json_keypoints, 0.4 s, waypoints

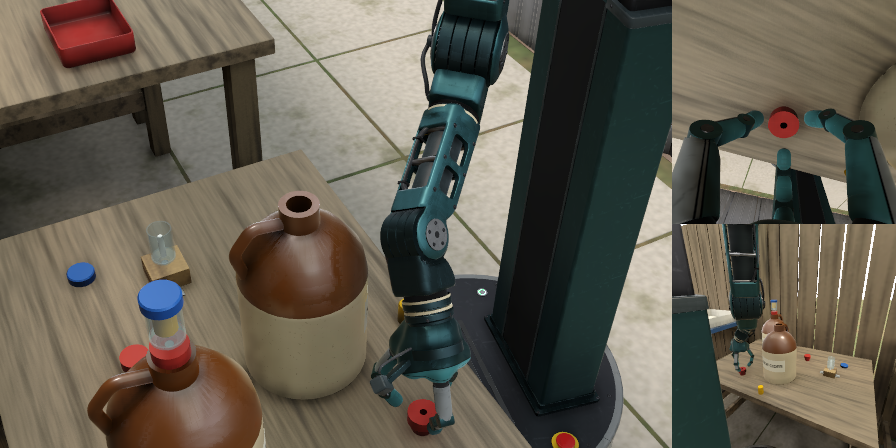R 256 323 55, 0 0 -100, 3 -100 0, 56, tips 0 -36 152, 31 18 152, -31 18 152. Base. Camera 554 992 1016, -19 -72 -67, -96 27 -1
{"arm": {"points": [256.1, 323.0, 175.1, 255.4, 360.6, 55.0, 257.4, 285.0, 55.2], "thumb": [0.0, -36.0, 152.3], "index": [31.3, 18.1, 152.2], "middle": [-31.3, 18.1, 152.2]}, "base": [0.0, 0.0, 0.000]}

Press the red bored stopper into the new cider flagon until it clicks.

{"arm": {"points": [255.5, 321.7, 157.5, 255.0, 360.4, 37.8, 257.0, 284.6, 37.3], "thumb": [0.0, -36.2, 152.9], "index": [31.0, 17.8, 153.0], "middle": [-31.0, 17.8, 153.0]}, "base": [-0.1, 0.0, 0.001]}
